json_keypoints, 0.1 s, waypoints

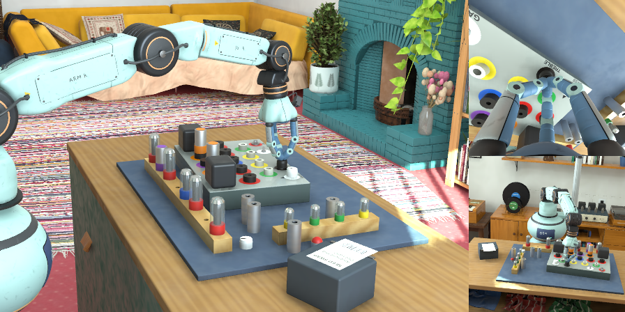R 699 176 98, 11 -6 -99, -1 -100 6, 0, tips 0 -5 145, 5 3 147, -4 3 146. Base. Camera -61 -1370 646, 36 88 -31, 93 -37 1
{"arm": {"points": [685.6, 183.4, 217.0, 699.3, 186.4, 97.4, 699.0, 166.4, 98.6], "thumb": [0.0, -5.4, 145.1], "index": [5.0, 2.6, 146.6], "middle": [-4.5, 3.0, 145.5]}, "base": [0.0, 0.0, 0.000]}

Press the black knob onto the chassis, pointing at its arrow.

{"arm": {"points": [685.8, 184.2, 191.0, 699.6, 213.8, 69.6, 698.7, 138.8, 74.5], "thumb": [0.0, 26.8, 119.2], "index": [-35.3, -20.4, 101.3], "middle": [34.5, -19.8, 102.4]}, "base": [-0.1, 0.2, 0.000]}
